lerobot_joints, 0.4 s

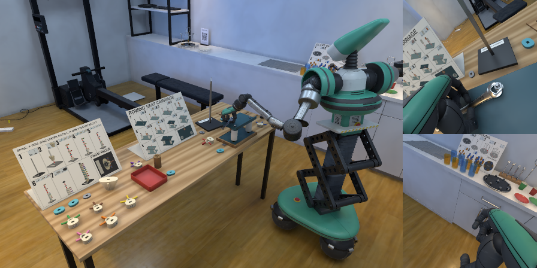R joints 114 78 -116 115 -134 63 -71, 546 -363 169, 27 22 -94, 64 -77 1, 34, tips 16 13 110, 15 80 110, 6 44 74, -10 40 66, -21 39 60. L joints -33 36 59 117 43 -73 23, 291 612 119, -1 -1 -100, -72 -70 1, 3, tips 17 -34 106, 18 -58 108, 7 -45 63, -10 -42 56, -22 -41 51. Torso joints 213. Base. Camera -1167 1261 940, 83 -27 -49, -30 -95 1
{"right_j1.pos": 113.6, "right_j2.pos": 78.2, "right_j3.pos": -116.2, "right_j4.pos": 115.4, "right_j5.pos": -134.3, "right_j6.pos": 62.8, "right_j7.pos": -71.3, "right_grip.pos": 35, "right_thumb_x.pos": 15.5, "right_thumb_y.pos": 12.9, "right_thumb_z.pos": 109.7, "right_index_x.pos": 15.2, "right_index_y.pos": 80.0, "right_index_z.pos": 110.3, "right_middle_x.pos": 6.1, "right_middle_y.pos": 43.8, "right_middle_z.pos": 74.4, "right_ring_x.pos": -10.0, "right_ring_y.pos": 40.0, "right_ring_z.pos": 65.9, "right_little_x.pos": -21.0, "right_little_y.pos": 39.3, "right_little_z.pos": 59.6, "left_j1.pos": -32.7, "left_j2.pos": 36.0, "left_j3.pos": 58.5, "left_j4.pos": 117.1, "left_j5.pos": 42.9, "left_j6.pos": -73.4, "left_j7.pos": 22.7, "left_grip.pos": 3, "left_thumb_x.pos": 17.3, "left_thumb_y.pos": -33.6, "left_thumb_z.pos": 106.3, "left_index_x.pos": 18.3, "left_index_y.pos": -57.9, "left_index_z.pos": 108.3, "left_middle_x.pos": 6.6, "left_middle_y.pos": -44.6, "left_middle_z.pos": 63.2, "left_ring_x.pos": -10.3, "left_ring_y.pos": -41.8, "left_ring_z.pos": 56.1, "left_little_x.pos": -21.7, "left_little_y.pos": -41.4, "left_little_z.pos": 51.1, "t1.pos": 213.2, "forward.pos": 0.0, "left.pos": 0.0, "turn_left.pos": 0.0}

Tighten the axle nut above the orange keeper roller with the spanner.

{"right_j1.pos": 113.5, "right_j2.pos": 78.2, "right_j3.pos": -116.2, "right_j4.pos": 115.4, "right_j5.pos": -134.3, "right_j6.pos": 62.8, "right_j7.pos": -71.3, "right_grip.pos": 35, "right_thumb_x.pos": 15.6, "right_thumb_y.pos": 13.0, "right_thumb_z.pos": 109.7, "right_index_x.pos": 15.2, "right_index_y.pos": 79.9, "right_index_z.pos": 110.2, "right_middle_x.pos": 6.3, "right_middle_y.pos": 43.7, "right_middle_z.pos": 74.8, "right_ring_x.pos": -10.0, "right_ring_y.pos": 40.1, "right_ring_z.pos": 65.2, "right_little_x.pos": -21.5, "right_little_y.pos": 39.3, "right_little_z.pos": 58.9, "left_j1.pos": -33.4, "left_j2.pos": 35.2, "left_j3.pos": 60.1, "left_j4.pos": 117.2, "left_j5.pos": 43.3, "left_j6.pos": -73.4, "left_j7.pos": 21.3, "left_grip.pos": 0, "left_thumb_x.pos": 18.0, "left_thumb_y.pos": -39.1, "left_thumb_z.pos": 104.0, "left_index_x.pos": 19.5, "left_index_y.pos": -51.7, "left_index_z.pos": 104.8, "left_middle_x.pos": 6.6, "left_middle_y.pos": -44.4, "left_middle_z.pos": 63.2, "left_ring_x.pos": -10.2, "left_ring_y.pos": -43.3, "left_ring_z.pos": 55.6, "left_little_x.pos": -21.2, "left_little_y.pos": -41.4, "left_little_z.pos": 50.9, "t1.pos": 213.3, "forward.pos": -0.1, "left.pos": 0.0, "turn_left.pos": 0.0}
